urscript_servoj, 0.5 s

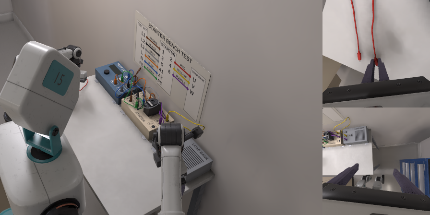R joints 134 55 -88 106 -58 103 -112, 384 -216 404, 22 17 -96, -13 -97 -20, 128. L joints 95 75 -116 54 115 -92 29, 348 592 46, -22 -30 -93, 81 -59 0, 13. Torso joints 394. Base. Camera -58 -731 1309, 43 59 -68, 85 -51 10
servoj([2.3372, 0.9524, -1.5309, 1.8551, -1.0204, 1.7892, -1.9523]) # right
rq_move(0) # right
servoj([1.6565, 1.3149, -2.0311, 0.9473, 2.0067, -1.6080, 0.5063]) # left
rq_move(229) # left
set_torso([0.394])
set_base([0.000, 0.000, 0.0000])

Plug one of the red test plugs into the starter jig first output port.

servoj([2.3371, 0.9534, -1.5308, 1.8565, -1.0209, 1.7885, -1.9522]) # right
servoj([1.9075, 1.3744, -2.0194, 1.5425, 1.6874, -1.4845, 0.8920]) # left
rq_move(255) # left
set_base([0.000, 0.000, 0.0001])
